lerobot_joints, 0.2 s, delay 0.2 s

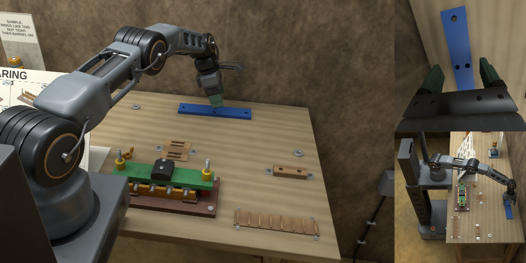R joints 19 75 40 -22 60 -100, 661 -266 913, 1 -34 -94, -100 -2 0, 74. Torso joints 584. Base. Camera -349 -308 1522, 80 9 -60, 13 -99 3
{"j1.pos": 18.6, "j2.pos": 74.7, "j3.pos": 39.8, "j4.pos": -21.7, "j5.pos": 60.3, "j6.pos": -99.9, "grip.pos": 79, "t1.pos": 584.3, "forward.pos": 0.0, "left.pos": 0.0, "turn_left.pos": 0.0}

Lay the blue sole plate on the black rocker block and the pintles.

{"j1.pos": 18.6, "j2.pos": 76.0, "j3.pos": 39.5, "j4.pos": -21.8, "j5.pos": 59.4, "j6.pos": -99.5, "grip.pos": 79, "t1.pos": 584.2, "forward.pos": -0.1, "left.pos": 0.0, "turn_left.pos": 0.0}
